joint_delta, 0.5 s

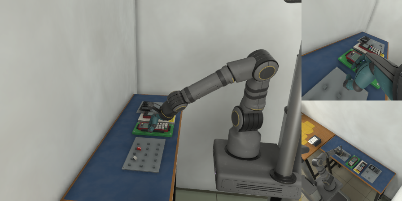R joints -110 22 -91 124 -25 39 129, 460 75 44, 47 17 -87, 22 -97 -8, 11, tips 15 23 91, 15 56 91, 5 36 62. Torso joints 400. Base. Camera 277 1026 538, 17 -92 -35, -98 -18 0

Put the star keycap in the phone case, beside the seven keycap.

R467690609508470276704501i500500500m500500500
